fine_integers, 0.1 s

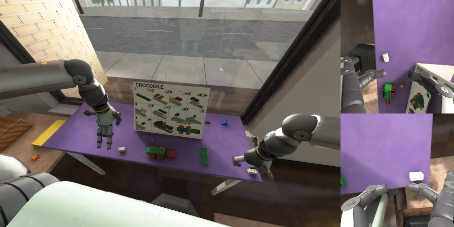R 381 -286 45, 0 1 -100, -1 -100 -1, 38, tips 0 -28 129, 23 102 129, 0 27 130, -23 102 129. L 395 360 132, 0 0 -100, 100 6 0, 43, tips 0 31 129, 23 -100 132, 0 -30 131, -23 -99 132. Base. Camera 131 18 610, 66 15 -73, 21 -98 0
38114,-28618,4518,-31333,80,59,3774,0,-2842,12882,2303,10235,12941,0,2702,13027,-2303,10233,12945,39462,36022,13210,-21449,-22866,-1,4303,0,3104,12863,2303,-9968,13177,0,-2969,13099,-2303,-9945,13198,0,0,0

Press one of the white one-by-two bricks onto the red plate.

38182,-32451,4185,-31409,-616,42,3772,0,-2793,12878,2303,10176,13001,0,2711,13019,-2303,10245,12972,39472,35995,13222,-21443,-22859,-23,4337,0,3127,12868,2303,-10321,12840,0,-2982,13093,-2303,-10334,12813,0,-13,-1
